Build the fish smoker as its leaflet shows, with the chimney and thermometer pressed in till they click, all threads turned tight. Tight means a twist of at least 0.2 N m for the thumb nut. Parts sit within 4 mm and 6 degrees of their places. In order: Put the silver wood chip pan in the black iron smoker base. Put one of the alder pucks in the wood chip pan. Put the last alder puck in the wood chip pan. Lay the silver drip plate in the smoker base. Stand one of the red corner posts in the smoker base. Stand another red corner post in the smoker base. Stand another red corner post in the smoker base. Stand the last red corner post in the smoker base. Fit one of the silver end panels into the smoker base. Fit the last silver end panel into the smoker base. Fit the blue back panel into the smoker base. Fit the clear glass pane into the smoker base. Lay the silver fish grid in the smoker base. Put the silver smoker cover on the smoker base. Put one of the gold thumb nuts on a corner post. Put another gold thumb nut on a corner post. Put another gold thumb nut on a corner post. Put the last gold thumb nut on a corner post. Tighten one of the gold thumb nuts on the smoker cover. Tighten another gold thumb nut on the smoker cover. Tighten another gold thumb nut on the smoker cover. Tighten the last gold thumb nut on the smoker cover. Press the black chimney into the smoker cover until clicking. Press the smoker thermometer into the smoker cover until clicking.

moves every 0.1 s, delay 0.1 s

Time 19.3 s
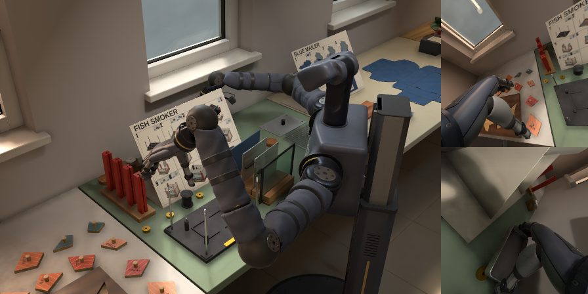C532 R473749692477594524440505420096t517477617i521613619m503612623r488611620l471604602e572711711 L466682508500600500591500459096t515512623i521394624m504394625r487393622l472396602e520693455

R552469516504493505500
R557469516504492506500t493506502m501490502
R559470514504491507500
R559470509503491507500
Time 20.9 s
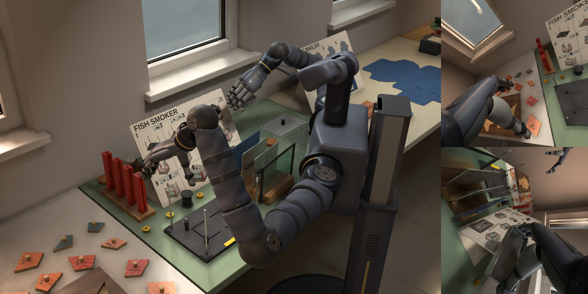C532 R517703659450583526454501411096t516476617i521613620m504611624r488610620l471604602e606700713 L467682509500600500591500459096t515512623i521394624m504394625r487393622l472396602e520693455

R475489440497505499500
R474491439497506499500
R473492439497506499500
R472494439497506498500
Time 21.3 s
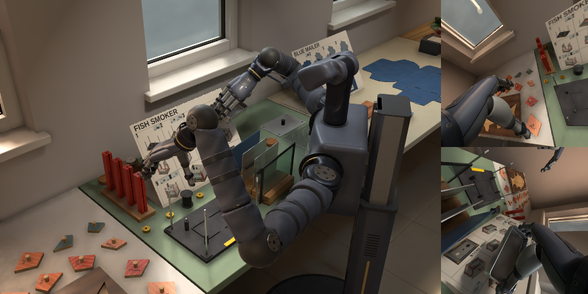C532 R506699633455585528446499416096t517476617i521613620m504611624r488610620l471604602e568694710 L466682509500600500591500459096t515512623i521394624m504394625r487393622l472396602e520693455

R473497439497506498500t494507501i500491503r501489503e437476456
R473500439497505498500e446478452
R474502440497505498500e452483449
R475505440497506497500e458486447
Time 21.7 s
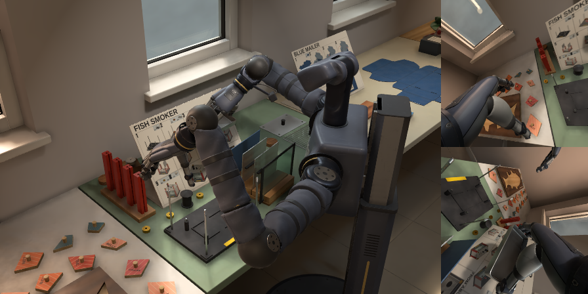C532 R494699607460587528439498421096t517477617i521614619m504612624r488611620l471604602e539684690 L466682508500600500591500459096t515512623i521394624m504394625r487393622l472396602e520693455

R477510439496506497500e464490445
R481516440497506497500
R485524442497505496500m501489502r501488503
R491533446497504495500
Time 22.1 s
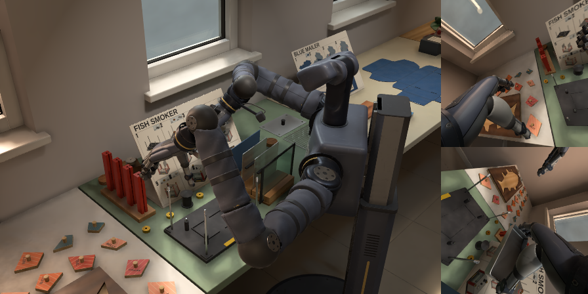C532 R485704580468590528432498427096t517477617i521614619m504612624r488611620l471604602e523679666 L466682508500600500591500459096t515512623i521394624m504394625r487393622l472396602e520693455

R498541451497503494500
R504548459497502494500e487517464
R510554467498501494500e494505474
R512557477499501494500e496505481
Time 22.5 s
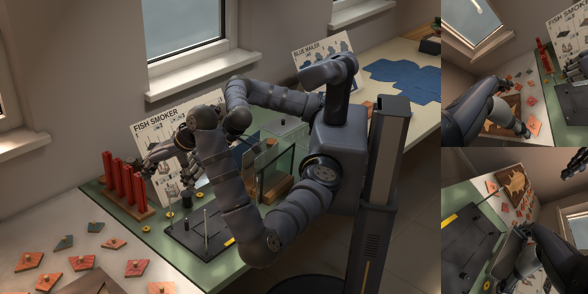C532 R486723560477594527428502430096t517477617i521614619m504612624r488611620l471604602e515684646 L466682508500600500591500459096t515512623i521394624m504394625r487393622l472396602e520693455

R512556485499500495500e495517487
R510551491
R507542495499499498500
R505532498t493506502i501490504m502489502e496531499
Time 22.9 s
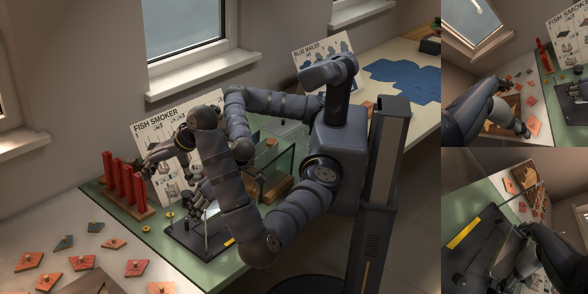C532 R490746553482595526428506430096t517477617i521614619m504612624r488611620l471604602e513690639 L466682508500600500591500459096t515512623i521394624m504394625r487393622l472396602e520693455

R503523500500500499500e498530500
R502513500 Le500501500
R500505501
R500499500
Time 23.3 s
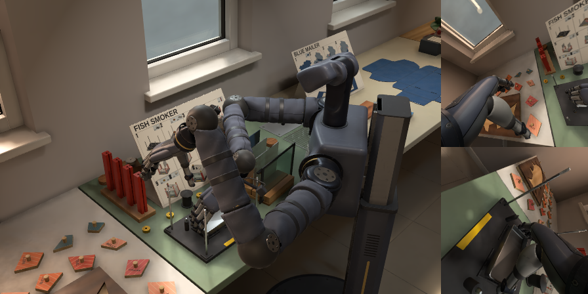C532 R491755553484595526429507430096t516475617i522613620m505611624r488610620l471604602e512701638 L466682508500600500591500459096t515512623i521394624m504394625r487393622l472396602e519693455

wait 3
Rt496507502m500490501r500490503
hold
hold
R501499501501500500500
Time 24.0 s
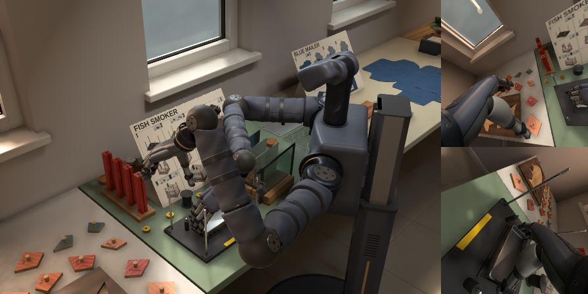C532 R492755553483595526429507430096t516475617i522613620m504611624r488610620l471604602e512700638 L466682508500600500591500459096t515512623i521394624m504394625r487393622l472396602e520693455

R501498502502500500500
R501498502502499500500
R501498501502499500500
R501500501e500505498
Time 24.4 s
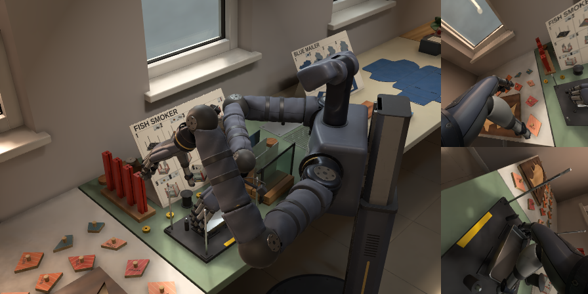C532 R492755554483595528429508430096t516475617i522613620m504611624r488610620l471604602e512699638 L466682508500600500591500459096t515512623i521394624m504394625r487393622l472396602e520693455

R501503500e499513500
R500503500e499513500
R500502500e500509499
R501502498e500507498
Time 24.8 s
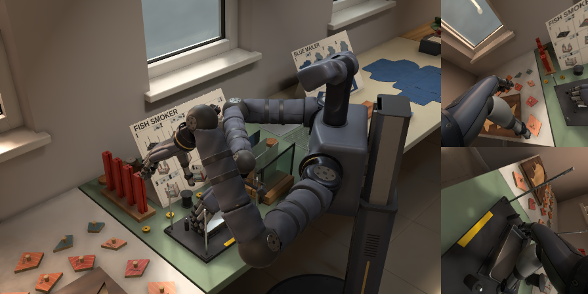C532 R492756554483594529429509430096t516475617i522613620m504611624r488610620l471604602e512703638 L466682509500600500591500458096t515512623i521394624m504394625r487393622l472396602e520693455

R500500496e500504494
R500500495e500502493
R501500494t497507502i499491503r500489503e500500494 Le500501500
R500500495
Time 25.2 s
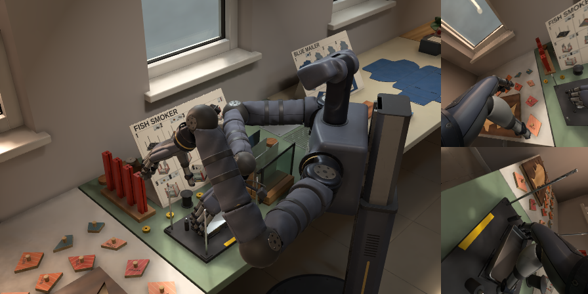C532 R492756552483594529429509430096t516475617i522613620m504611624r488610621l471604602e512705637 L467682509500600500591500458096t515512623i521394624m504394625r487393622l472396602e520692454

R499501495498500499500
R499501496496500498500
R499502496494500498500
R499503496493500498500 L500501498
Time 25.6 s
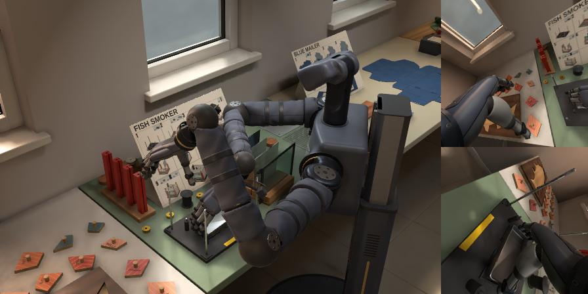C532 R492756552485595526430508429096t515475617i521612620m504610624r487610621l471604602e512706637 L467682509500600500591500458096t515512623i521394624m504394625r487393622l472396602e520693455

R499503497493500498500
R499502497494500498500
R499501497496500499500
Rt500507502i500493502
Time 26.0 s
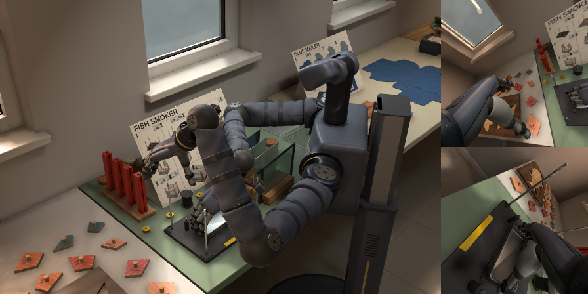C532 R492757552487598517430503429096t515475617i521612620m504610624r487610621l471604602e512710642 L467682509500600500591500458096t515512623i521394624m504394625r487393622l472396602e520693455

hold
R499500496499501500500 L499500499
R499500496
hold
R499500496
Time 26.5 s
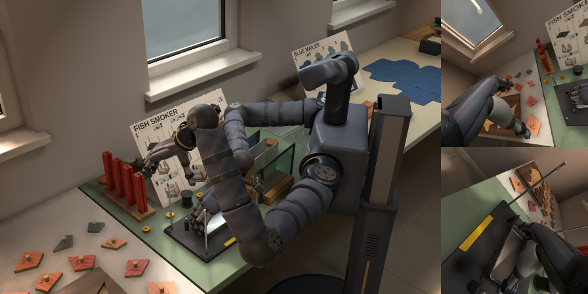C532 R492758552488598516430503429096t515475617i521612620m504610624r487610621l471604602e513710643 L467682509500600500591500459096t515512623i521394624m504394625r487393622l472396602e520693455

R499501496
R499502496
R499503496
R499503496
R499500499500500500500
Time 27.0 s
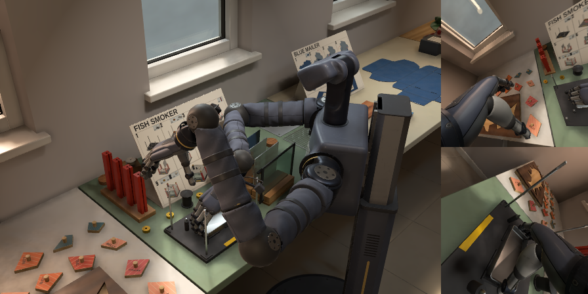C532 R492758552488598516430503429096t514475617i521612620m504611624r487610621l471604602e513711643 L467682509500600500591500458096t515512623i521394624m504394625r487393622l472396602e520693455

hold
hold
hold
hold
hold
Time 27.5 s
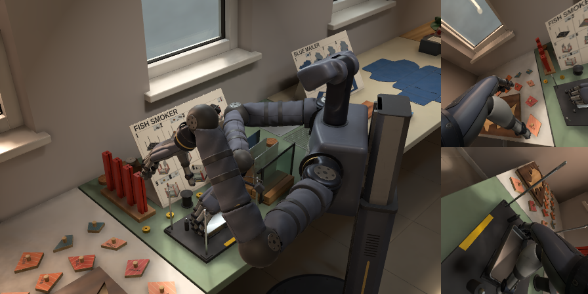C532 R492758553488598516430503428096t516475617i521612620m504611624r488610621l471604602e513710643 L467682509500600500591500459096t515512623i521394624m504394625r487393622l472396602e520693455

R500500499500500500500
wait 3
R500499500500500500500
hold
hold
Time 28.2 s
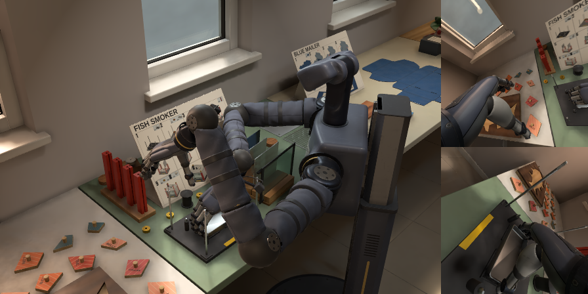C532 R492758553488598517431504428096t517476617i521612619m504611624r488610621l471604602e513710644 L466682509500600500591500459096t515512623i521394624m504394625r487393622l472396602e520693455

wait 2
R500500499t498504502i500496502m500494501r500495502
Rt500501500i500499500m500499500r500499500
Rt500499499i500501499m500501499r500501499l500501499
Rt500498498i500503498m500503498r500503498l500503498
Rt501496497i500504497m500504497r500503498l500505497
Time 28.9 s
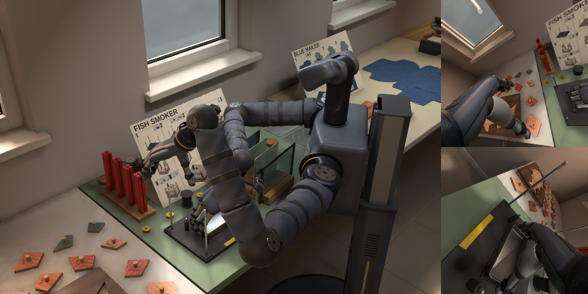C532 R492758553488598517431504428096t517474616i521614619m504613623r487612620l472604602e513710644 L467682509500600500591500458096t515512623i521394624m504394625r487393622l472396602e520693455

R500500500t500496496i500507495m500508494r500508495l500509494
Rt498498497i500504497m500508494r500507495l501508494
Rt498502500i500502499m500505496r500507495
R500500500t498502502i500500501l500505496
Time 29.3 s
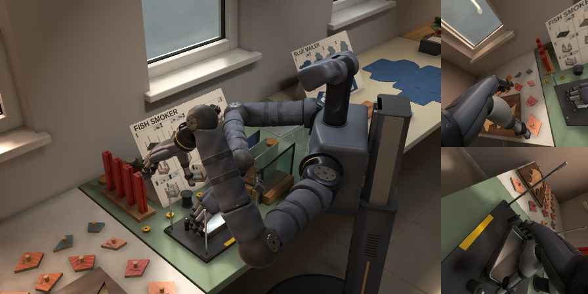C532 R492758552488598517431503428096t516470612i521620614m504621617r487619615l472613596e513710643 L466682509500600500591500459096t515512623i521394624m504394625r487393622l472396602e520693455

R500498499500501500500t499502502l499504497
R500494498r500500499
R500490499t500501500
R500487500t500501500
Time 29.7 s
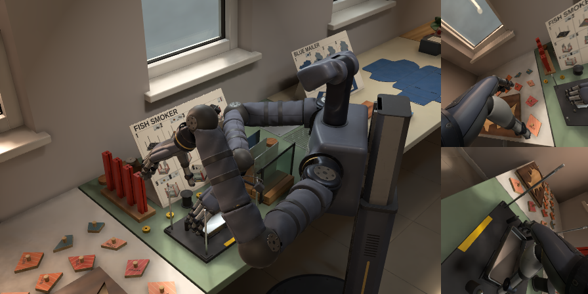C532 R492756552488598517430503429096t515472614i521620615m504621616r487621612l471617592e513710643 L466682509500600500591500459096t515512623i521394624m504394625r487393622l472396602e520693455

R500485500i500501500
R500487500
R501493500
hold
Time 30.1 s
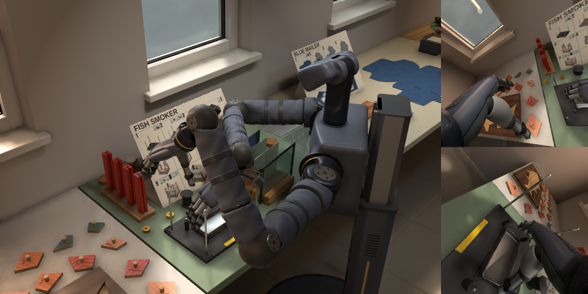C532 R492751552488598517430503429096t515474614i521621615m504621616r487621612l471618592e512707643 L466682509500600500591500459096t515512623i521394624m504394625r487393622l472396602e520693455

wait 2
Li499500500m500505500r500501500
Li497500500m500529496r500518501l500505503
Li496500500m501553477r501548490l503533506
Li495500500m502553460r502563461l507560489
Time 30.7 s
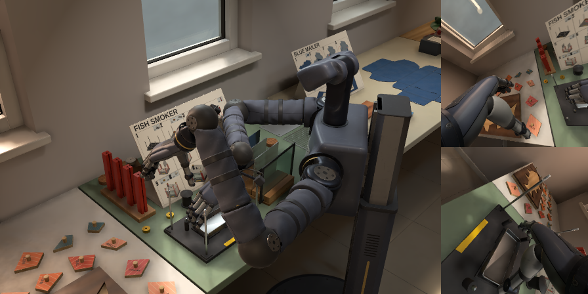C532 R492751552488598517430503429096t515474614i521621615m504621616r487621612l471618592e512707643 L466682509500600500591500459094t515512623i519394624m504413624r488404623l472399604e520693455

Lm502531455r502544449l507557460
Lm501511471r501518458l502530455
Lm500501489l501505469
Lm500501497r501500494l500500491
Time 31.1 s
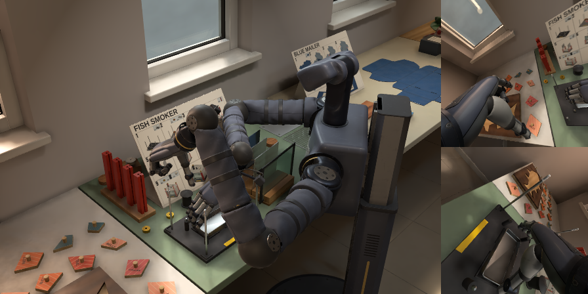C532 R492751552488598517430503429096t515474614i521621615m504621616r487621612l471618592e512707643 L466682509500600500591500459072t515512623i515395624m506456576r490460571l478462567e520693455

Lr501500498l501500498
Lr500500498l501500498
hold
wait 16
R500489501e499485503 Lt500492502i500514502
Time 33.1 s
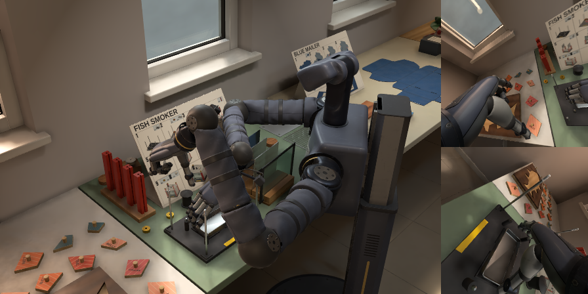C532 R492751552488598517430503429096t515474614i521621615m504621616r487621612l471618592e512707643 L466682509500600500591500459072t515512623i515395624m506457575r490460566l479461560e520693455

R501476504e501467506 Lt500488502i500517502
R503465513499500500500e505455515 Lt500489501
R505459524e509460527 Lt500489500i500504500
R507458538498501500500 Lt500498500i500503500
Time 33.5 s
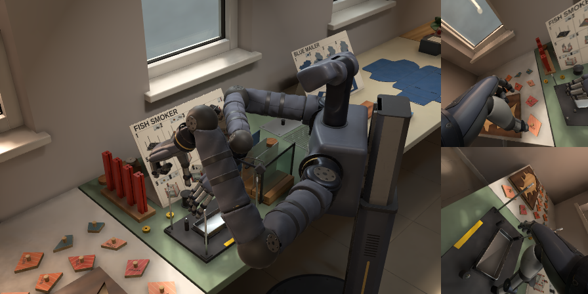C532 R493739556487598516430503429096t515474614i521621615m504621616r487621612l471618592e513695646 L466682508500600500591500459052t515500625i515411626m506457575r490460566l479461560e519693455

R509461549 Lt500486501i501517500m500500497r500499498l500500498
R510466554498503499500 Lt500499500i500502500m500500499r500499500l500500499
R510470556498505498500 Lt501484499i501513499m500500498r500500499l500500498
R510473557498508496500e530492550 Lt500503499i500491500m500500502r500500501l500500501
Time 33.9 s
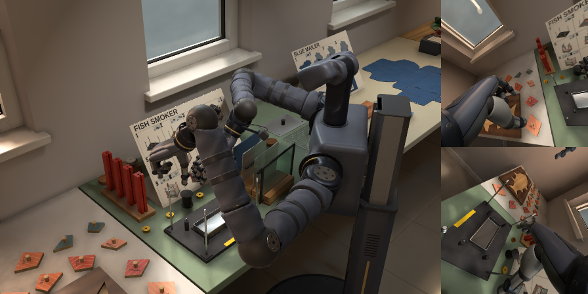C532 R496723577488598513428500431096t515474614i521621615m504621616r487621612l471618592e520686665 L466682509500600500591500458039t515492625i515419626m506457573r490460565l479461559e520693455

R510473559497512495500
R511474560496517495500 Li499490500
R512475561496521495500
R514476561495525496500
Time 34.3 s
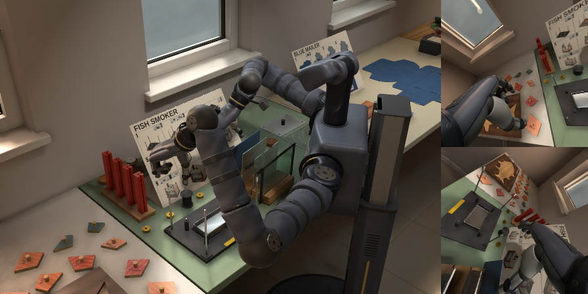C532 R501712602496600509415502447096t515474614i521621615m504621616r487621612l471618592e535684686 L466682509500600500591500458044t515494625i515413626m506457575r490460566l478461560e520693455

R518477560495527497500 Lt500501500
R520478556496528499500e546493528
R520480551497527500500e543493522
R519484542499523500500e535495516
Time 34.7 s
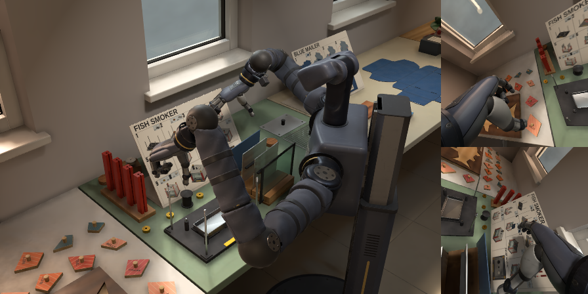C532 R509702627501600501401501484096t515474614i521621615m504621616r487621612l471618592e554682701 L467682509500600500591500458046t515495625i515412626m506457575r490460566l478461560e520693455

R515488533499518501500
R510491524500514501500
R507494516500509500500
R504497508500505500500
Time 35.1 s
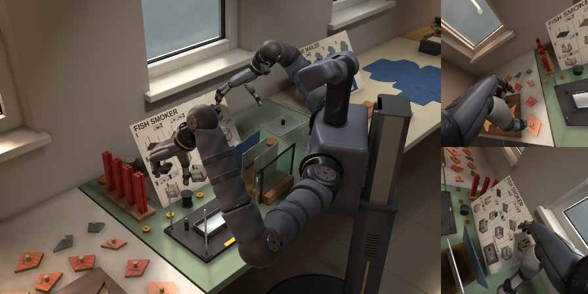C532 R515697640499600500400499509096t515474614i521621615m504621616r487621612l471618592e567681707 L467682509500600500591500459046t515495625i515412626m506457575r490460566l478461560e520693455

hold
hold
hold
R500499500 L500498500
